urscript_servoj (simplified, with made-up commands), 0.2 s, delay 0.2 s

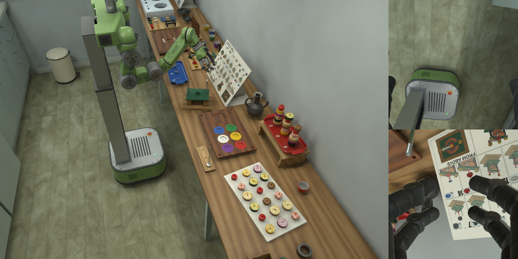R joints -3 -14 96 57 35 -138 -17, 564 -242 1109, 50 -26 -83, 47 88 0, 33, tips 19 -24 147, 18 24 147, -18 24 147, -18 -24 146. L joints 89 27 60 19 130 134 -133, 95 750 933, 0 0 -100, 100 10 0, 126, tips 18 74 147, 18 -74 147, -18 -74 147, -18 74 147. Torso joints 673. Base. Camera 4 -1731 2141, 20 67 -71, 96 -29 0
right: servoj([-0.0517, -0.2455, 1.6821, 0.9934, 0.6124, -2.4096, -0.2922])
right: rq_move(189)
right: set_thumb([0.019, -0.024, 0.147])
right: set_index([0.018, 0.024, 0.147])
right: set_middle([-0.018, 0.024, 0.147])
right: set_ring([-0.018, -0.024, 0.146])
left: servoj([1.5458, 0.4796, 1.0387, 0.3301, 2.2744, 2.3418, -2.3179])
left: rq_move(0)
left: set_thumb([0.018, 0.074, 0.147])
left: set_index([0.018, -0.074, 0.147])
left: set_middle([-0.018, -0.074, 0.147])
left: set_ring([-0.018, 0.074, 0.147])
set_torso([0.673])
set_base([0.000, 0.000, 0.0000])

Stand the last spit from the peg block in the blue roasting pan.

right: servoj([0.2297, -0.1734, 1.6493, 0.9498, 0.6155, -2.3577, -0.3887])
right: set_thumb([0.018, -0.024, 0.147])
right: set_ring([-0.018, -0.025, 0.147])
left: servoj([1.5460, 0.4811, 1.0365, 0.3300, 2.2751, 2.3403, -2.3172])
